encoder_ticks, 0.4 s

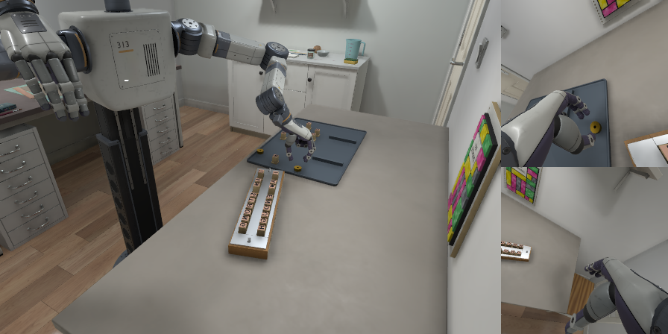R joints 98 74 -63 120 -97 93 -137, 469 -328 1261, 0 0 -100, 100 0 0, 96, tips 15 -12 123, 21 106 124, 4 106 125, -13 107 122, -28 104 102. L joints 62 60 -84 114 32 -86 104, 516 322 919, 0 0 -100, -73 -68 0, 35, tips 15 -22 124, 24 -72 125, 6 -72 126, -10 -40 67, -21 -39 60. Torso joints 772. Base. Camera 1046 -487 1434, -59 63 -50, 73 69 1
3167,2894,1330,3409,946,3105,493,96,15,-12,123,21,106,124,4,106,125,-13,107,122,-28,104,102,2749,2729,1087,3343,2416,1074,3228,35,15,-22,124,24,-72,125,6,-72,126,-10,-40,67,-21,-39,60,772,0,0,2048

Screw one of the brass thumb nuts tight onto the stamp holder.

3167,2894,1330,3409,946,3105,493,96,15,-12,123,21,106,124,4,106,125,-13,107,122,-28,104,102,2740,2722,1084,3334,2406,1082,3233,35,15,-22,125,24,-72,125,7,-72,126,-9,-40,66,-21,-39,60,772,0,0,2048
